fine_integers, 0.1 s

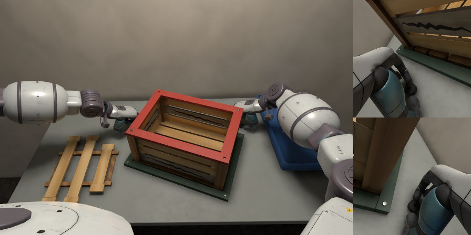R 936 -172 -1, -1 0 -100, 26 97 0, 20, tips 24 29 133, 26 83 134, 9 56 80. L 744 287 2, 0 0 -100, -86 51 0, 21, tips 24 -29 134, 26 -84 135, 9 -56 80. Base. Camera 191 -175 764, 65 27 -71, 36 -93 -3
93595,-17160,-141,-4080,-31093,-45,1951,2401,2926,13327,2583,8260,13430,872,5575,7953,74362,28710,178,-15612,27230,3,2061,2356,-2862,13403,2588,-8370,13532,881,-5557,7989,0,0,0

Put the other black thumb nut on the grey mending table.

93593,-17161,859,-4075,-31085,-33,3518,2401,1926,13327,2383,9660,13430,872,5475,8953,74487,28646,1478,-15613,27232,9,2842,2457,-2562,13303,2506,-9150,13455,881,-5557,8689,-6,0,0
